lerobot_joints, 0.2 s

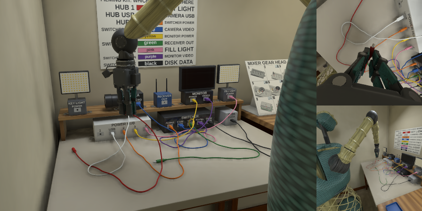R joints 139 5 28 99 -29 -48 19, 738 -20 187, 0 0 -100, 35 -94 0, 11. Torso joints 596. Base. Camera 21 451 431, 73 -63 -26, -65 -76 -1
{"j1.pos": 138.9, "j2.pos": 4.7, "j3.pos": 28.0, "j4.pos": 99.4, "j5.pos": -29.4, "j6.pos": -48.3, "j7.pos": 19.2, "grip.pos": 10, "t1.pos": 596.1, "forward.pos": 0.0, "left.pos": 0.0, "turn_left.pos": 0.0}

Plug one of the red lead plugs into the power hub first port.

{"j1.pos": 136.2, "j2.pos": -0.4, "j3.pos": 26.7, "j4.pos": 92.7, "j5.pos": -24.0, "j6.pos": -49.5, "j7.pos": 31.4, "grip.pos": 0, "t1.pos": 596.2, "forward.pos": 0.0, "left.pos": 0.0, "turn_left.pos": 0.0}
